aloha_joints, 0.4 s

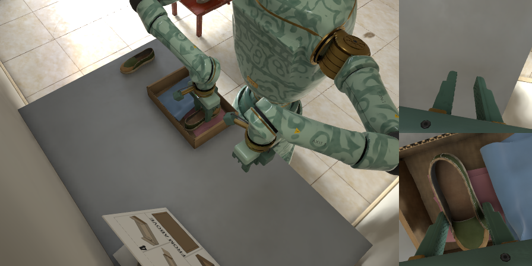R joints 108 9 -104 108 -117 91 -108, 407 19 47, 0 0 -100, -1 -100 0, 48. L joints 117 63 -92 117 141 -119 5, 461 292 174, -1 0 -100, -100 0 1, 25. Torso joints 211. Base. Camera 801 499 926, -33 -41 -85, -80 60 2
[2.048, 1.100, -1.599, 2.035, 2.455, -2.080, 0.081, 0.23, 1.886, 0.161, -1.808, 1.890, -2.046, 1.588, -1.878, 0.44, 0.211, 0.000, 0.000, 0.000]

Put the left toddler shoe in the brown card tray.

[2.048, 1.100, -1.599, 2.035, 2.455, -2.080, 0.081, 0.23, 1.876, 0.159, -1.816, 1.884, -2.055, 1.578, -1.876, 0.38, 0.211, 0.000, 0.000, 0.000]
